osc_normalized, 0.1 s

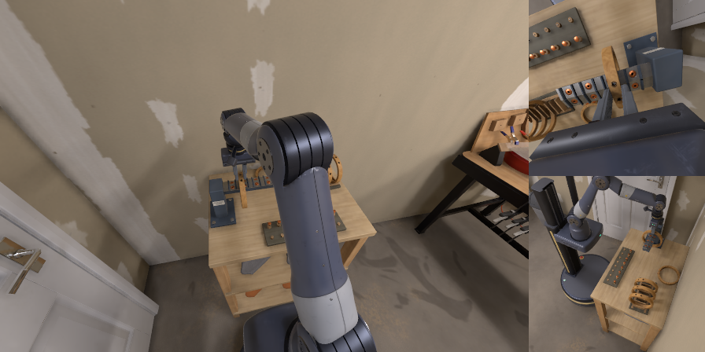R 574 136 205, 1 0 -100, -4 100 0, 19. Base. Head -10 43. Camera 23 140 711, 72 -12 -68, -17 -99 0

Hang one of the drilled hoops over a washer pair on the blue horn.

[-0.003, 0.066, -0.012, 0.000, 0.000, 0.000, 1.00, 0.000, 0.000, 0.000, 0.000, 0.000]
